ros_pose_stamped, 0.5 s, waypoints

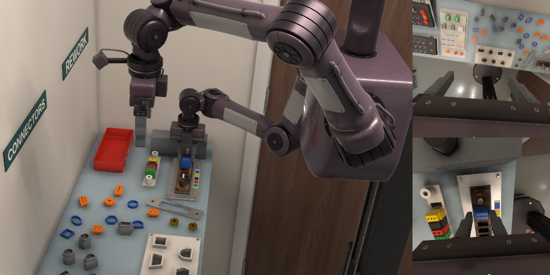R 415 -462 64, 0 0 -100, -100 6 0, 35. L 508 153 522, 0 0 -100, 0 -100 0, 110. Base. Camera 418 1233 1138, -3 -86 -51, -100 0 7
right_pose: {position: {x: 0.4147, y: -0.4621, z: 0.0637}, orientation: {x: 0.687, y: -0.726, z: 0.001, w: 0.003}}
right_gripper: {position: 0.0347}
left_pose: {position: {x: 0.5076, y: 0.1535, z: 0.5216}, orientation: {x: -1.000, y: 0.001, z: 0.000, w: 0.000}}
left_gripper: {position: 0.1100}
base: {forward: 0.0000, left: 0.0000, turn_left: 0.000}

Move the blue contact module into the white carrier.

right_pose: {position: {x: 0.4147, y: -0.4627, z: 0.0645}, orientation: {x: 0.687, y: -0.727, z: 0.001, w: 0.002}}
right_gripper: {position: 0.0000}
left_pose: {position: {x: 0.5074, y: 0.1534, z: 0.5217}, orientation: {x: -1.000, y: 0.001, z: 0.000, w: 0.000}}
base: {forward: 0.0000, left: 0.0002, turn_left: 0.000}
